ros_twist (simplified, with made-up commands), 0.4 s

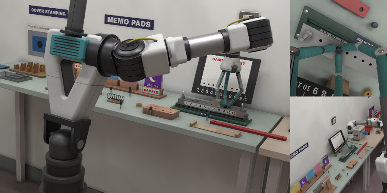R 619 -337 61, 0 0 -100, 2 100 0, 13, tips 0 -13 199, 12 7 199, -11 6 199. Base. Camera -949 -852 530, 83 48 -27, 52 -85 7

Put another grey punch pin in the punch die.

twist: {linear: {x: -0.001, y: 0.002, z: 0.016}, angular: {x: 0.00, y: 0.00, z: 0.00}}
gripper: {position: 0.020}
thumb: {thumb_x: 0.000, thumb_y: -0.004, thumb_z: 0.000}
index: {index_x: 0.007, index_y: 0.003, index_z: 0.000}
middle: {middle_x: -0.009, middle_y: 0.006, middle_z: 0.001}
cmd_vel: {linear: {x: 0.000, y: 0.000}, angular: {z: 0.000}}
